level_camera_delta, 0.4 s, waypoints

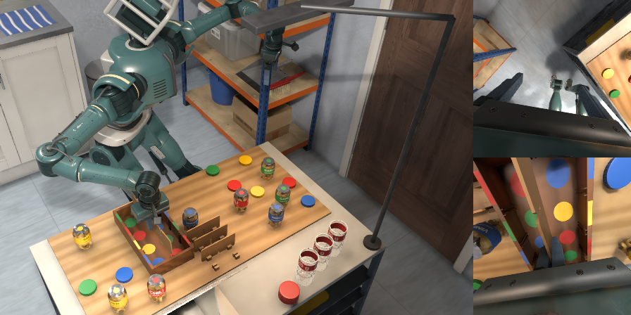R -234 1214 1015, -5 100 8, -81 0 -58, 3. L 175 1039 1671, 0 100 0, -32 0 -95, 110. Base. Camera 1292, 2 67 75, 100 -4 0

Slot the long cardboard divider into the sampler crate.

R500513499502500501501 L500500500 B500500500
